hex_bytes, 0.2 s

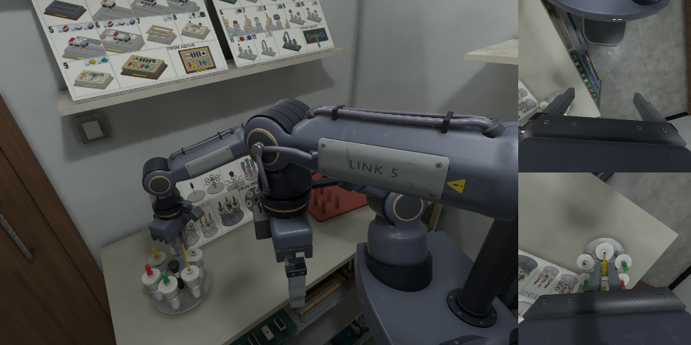R -250 521 515, -1 100 1, -39 0 -92, 11. L 16 351 296, 0 100 0, 11 0 -99, 110. Base. Camera 727, -4 51 86, 100 9 0

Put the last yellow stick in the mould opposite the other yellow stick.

8007FE88E800800800FF8800800800800800800000800800800
